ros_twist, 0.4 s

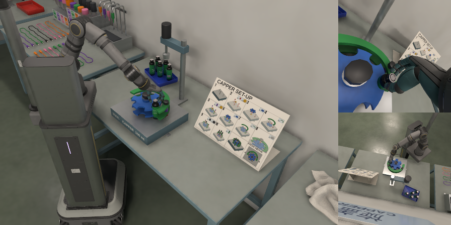R -71 -448 176, 2 -1 -100, 17 -99 1, 29, tips 13 18 104, 20 60 105, 5 59 105. Base. Camera -1281 -448 1082, 77 -5 -63, -5 -100 1

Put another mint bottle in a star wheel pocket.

twist: {linear: {x: 0.021, y: 0.009, z: 0.047}, angular: {x: 0.00, y: 0.00, z: 0.00}}
gripper: {position: 0.030}
thumb: {thumb_x: 0.000, thumb_y: 0.000, thumb_z: 0.000}
index: {index_x: 0.000, index_y: 0.000, index_z: 0.000}
middle: {middle_x: 0.000, middle_y: 0.000, middle_z: 0.000}
cmd_vel: {linear: {x: 0.000, y: 0.000}, angular: {z: 0.000}}
